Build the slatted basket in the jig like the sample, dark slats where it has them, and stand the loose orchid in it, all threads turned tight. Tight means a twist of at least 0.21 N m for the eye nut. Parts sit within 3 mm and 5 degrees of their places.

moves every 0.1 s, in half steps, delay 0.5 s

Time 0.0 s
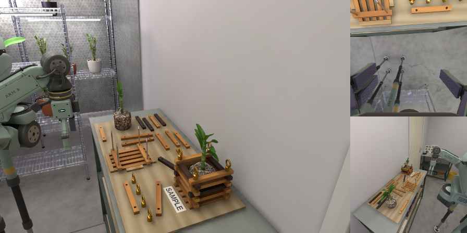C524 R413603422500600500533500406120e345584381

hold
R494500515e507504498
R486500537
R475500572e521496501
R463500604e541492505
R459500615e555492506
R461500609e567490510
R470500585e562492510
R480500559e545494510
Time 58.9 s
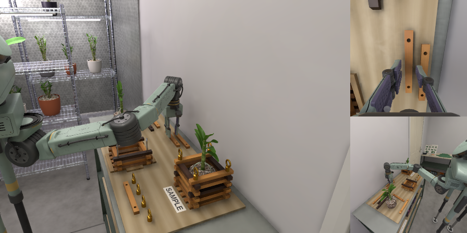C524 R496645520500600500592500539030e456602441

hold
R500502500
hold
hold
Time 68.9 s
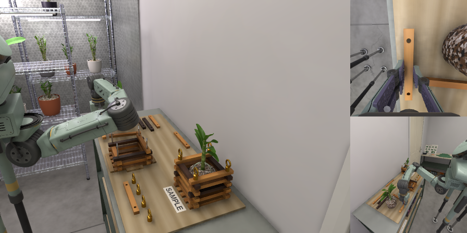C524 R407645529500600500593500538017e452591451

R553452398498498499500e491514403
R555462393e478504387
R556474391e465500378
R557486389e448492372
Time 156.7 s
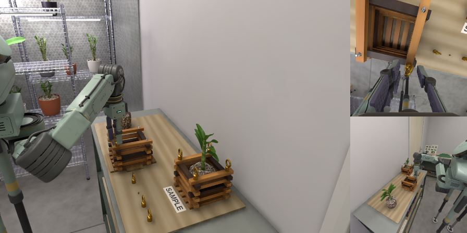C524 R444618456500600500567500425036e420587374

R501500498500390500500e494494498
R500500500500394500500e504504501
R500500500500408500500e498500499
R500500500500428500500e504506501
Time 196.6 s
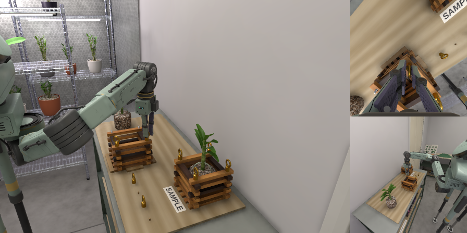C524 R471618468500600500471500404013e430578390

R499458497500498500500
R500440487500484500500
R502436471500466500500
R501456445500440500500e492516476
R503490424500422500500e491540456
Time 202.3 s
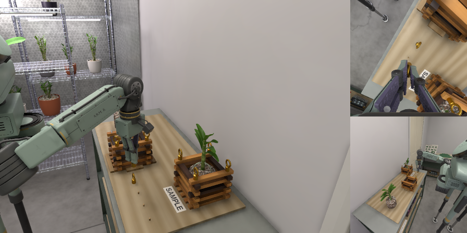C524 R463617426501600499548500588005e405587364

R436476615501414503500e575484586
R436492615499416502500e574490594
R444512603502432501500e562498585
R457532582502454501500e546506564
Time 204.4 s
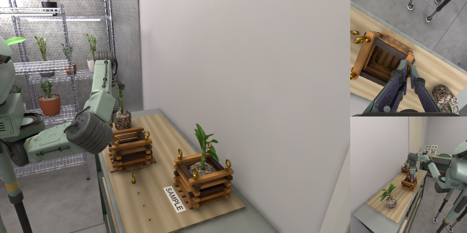C524 R432612483500600500420500560005e440584399

R500508500500528500500
R500502500500558500500e471462485
R500502500500588500500
R500502500500608500500e469460491
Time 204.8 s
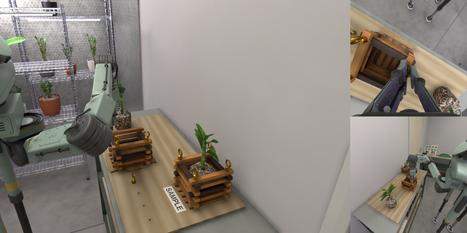C524 R432616483500600500420500560005e440585399

R500502500500618500500e487484495
R499502502500618500500e500500500
R499502502500620500500e506506502
R499502502500618500500e502502501
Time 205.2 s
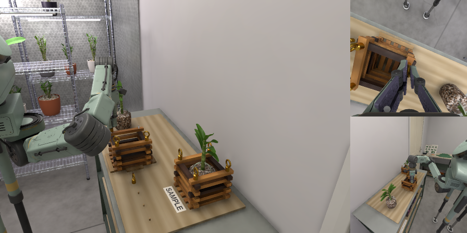C524 R432617483500600500433500574005e438583397

R499502502500620500500e504502501
R499502502500618500500e506506502
R499502502500620500500e500500500
R499502502500620500500e500498500
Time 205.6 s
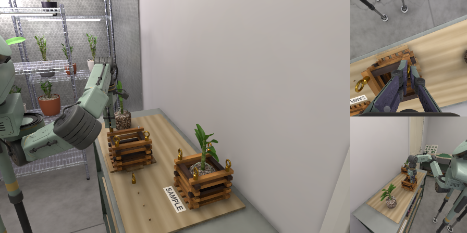C524 R432617483500600500506500600005e434578396

R499502502500618500500e498496499
R499502502500618500500e500500500
R501502503500620500500e502504501
R501502503500618500500e507508503
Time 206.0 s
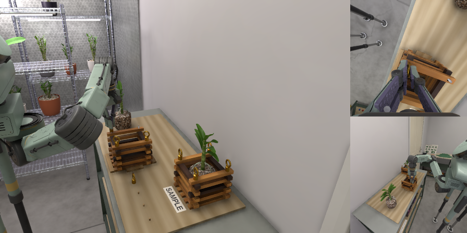C524 R432617483500600500578500563005e435578396

R501502503500618500500e502502501
R501502503500620500500e502502501
R501502503500620500500e496496499
R502502501500618500500e501500498
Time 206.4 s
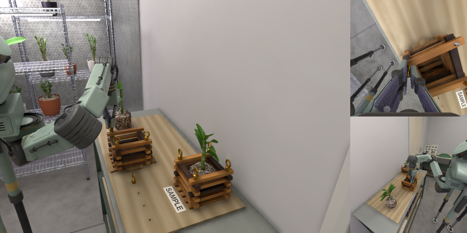C524 R432617483500600500599500483005e434577396

R502502501500618500500e504506500
R502502501500620500500e503504499
R502502501500618500500e498500499
R502502501500618500500e496496499
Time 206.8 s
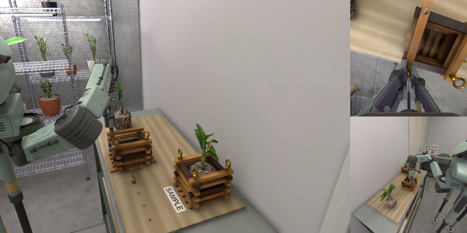C524 R432617483500600500554500416005e435578396

R502502501500610500500e491490496
R502502501500590500500
R502502501500556500500
hold
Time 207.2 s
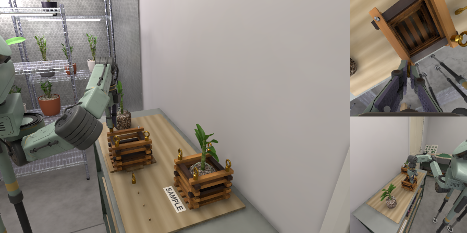C524 R432617483500600500474500404005e435578396

hold
hold
R501502503500498500530
R501502503500494500500
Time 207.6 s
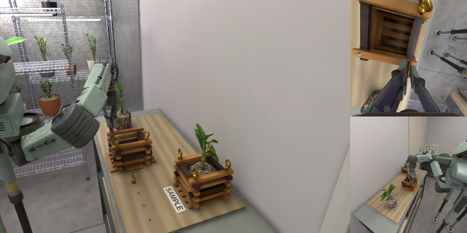C524 R432617483499600500415500448005e432575395

R501502503500480500500
R500500500500464500500
R500500500500438500500
R500500500500414500500
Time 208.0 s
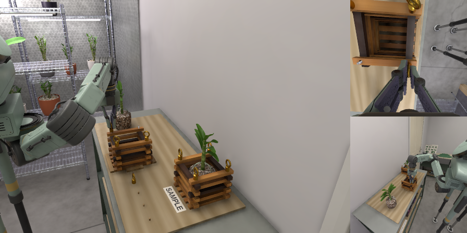C524 R432617483500600500410500456005e431574395

R500500500500392500500
R500500500500380500500e533544519
R499500502500378500500e512514509
R498500499499376497500e496492499
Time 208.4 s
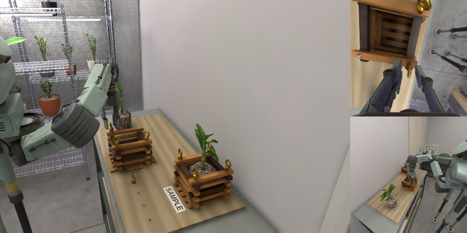C524 R432617484499600500419500441032e433576395

R498500499500376500500e496492499
R500500500500374500500e496494499
R500500500500376500500e502502501
R500500500500376500500e504506501
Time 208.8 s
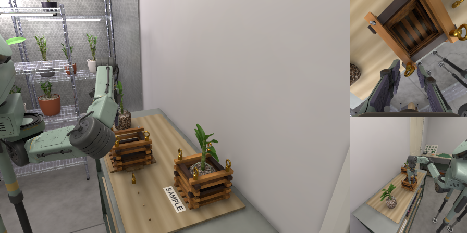C524 R432617484499600500483500401036e442587399

R500500500500376500500e504506501
R501500498500372500500e502504501
R501500498500374500500e502504501
R500500500500374500500e498498499
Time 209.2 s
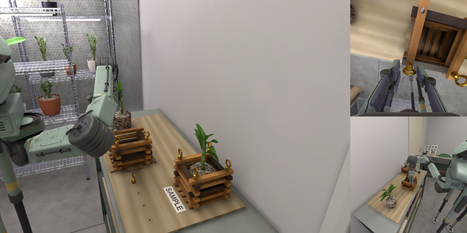C524 R432617484500600500566500425036e441586399

R500500500500374500500e495494496
R500500500500372500500e495494496
R501500498500376500500e498498499
R500500500500374500500e500500500
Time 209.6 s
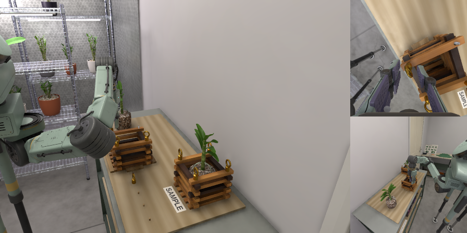C524 R432617483500600500600500503036e442587399

R500498500500372500500e502502501
R500500500500376500500e504506501
R502500501500374500500e499498497
R502500501500372500500e497496497
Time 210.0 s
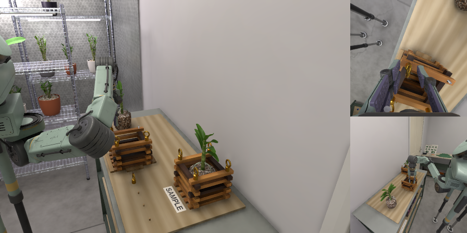C524 R432617483500600500561500579036e441587399

R500500500500374500500e499500497
R500500500500378500500e502504501
R500500500500394500500e514520507
R500500500500416500500
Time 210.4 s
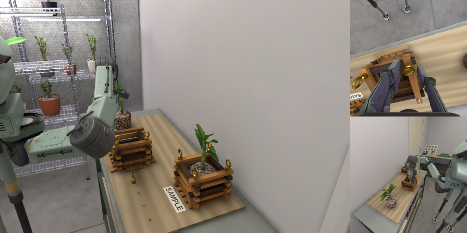C524 R432617483500600500476500597036e442587399

R500500500500450500500e519528513
R500500500500480500500
hold
hold
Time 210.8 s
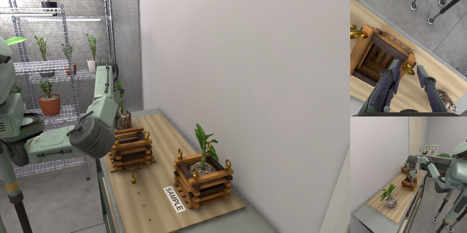C524 R432617483500600500411500545036e442587399

R500500500500506500464
R500500500500510500500
R500500500500522500500
R500500500500536500500e485476490
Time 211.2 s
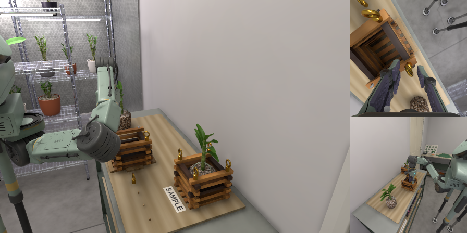C524 R432617483500600500401500515036e445592402

R500500500500558500500
R500500500500578500500e464450476
R500500500500600500500e452436474
R500500500500614500500e456444479
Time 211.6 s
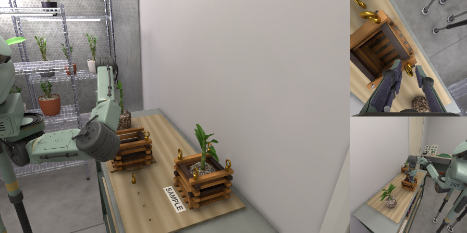C524 R432617483500600500402500520026e445592401

R498500499500622500500e482478491
R498500499500626500500e498498499
R498500499500624500500e500500500
R498500499500626500500e494494498
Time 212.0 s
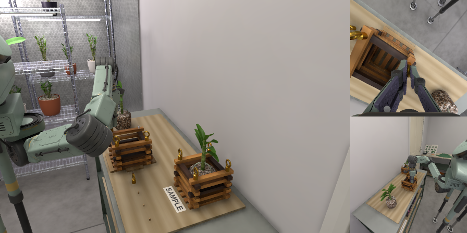C524 R432617483500600500421500561005e440585398

R498500499500624500500e500500500
R498500499500624500500e502502501
R497500501500626500500e502500501
R497500501500624500500e497494501
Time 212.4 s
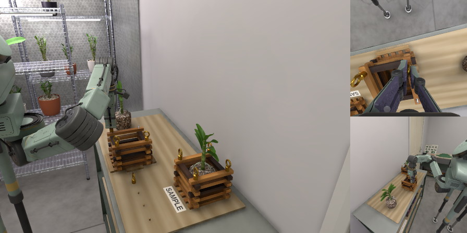C524 R432617483500600500495500600005e435578396

R497500501500626500500e501500503
R497500501500626500500e502504501
R499500502500624500500e501502503
R499500502500624500500e500500500
